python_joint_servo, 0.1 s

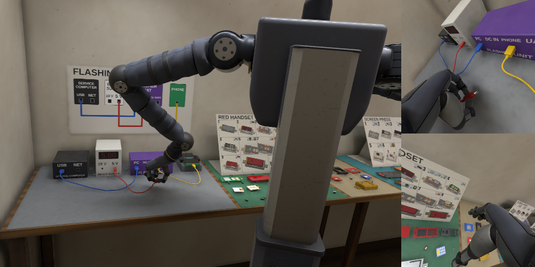R joints 71 44 -77 125 -137 89 -104, 492 -129 1115, 0 0 -100, 100 0 0, 96, tips 15 -12 123, 21 106 124, 4 106 125, -13 107 122, -28 104 102. L joints -9 74 -55 116 14 -82 156, 208 464 830, 0 0 -100, 2 -100 0, 0, tips 18 -35 106, 18 -57 108, 7 -44 63, -10 -43 56, -22 -41 51. Torso joints 852. Base. Camera -783 142 1341, 95 15 -27, 18 -98 8
right.servo_j([1.235, 0.775, -1.337, 2.185, -2.398, 1.557, -1.809])
right.gripper.move(0.096)
right.move_thumb(0.015, -0.012, 0.123)
right.move_index(0.021, 0.106, 0.124)
right.move_middle(0.004, 0.106, 0.125)
right.move_ring(-0.013, 0.107, 0.122)
right.move_little(-0.028, 0.104, 0.102)
left.servo_j([-0.155, 1.285, -0.968, 2.017, 0.249, -1.423, 2.722])
left.gripper.move(0.000)
left.move_thumb(0.018, -0.035, 0.106)
left.move_index(0.018, -0.057, 0.108)
left.move_middle(0.007, -0.044, 0.063)
left.move_ring(-0.010, -0.043, 0.056)
left.move_little(-0.022, -0.041, 0.051)
torso.move(0.852)
base.move(0.000, 0.000, 0.000)

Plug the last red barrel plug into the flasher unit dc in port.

left.servo_j([-0.137, 1.277, -0.931, 1.985, 0.341, -1.442, 2.741])
left.move_thumb(0.020, -0.052, 0.097)
left.move_index(0.022, -0.041, 0.098)
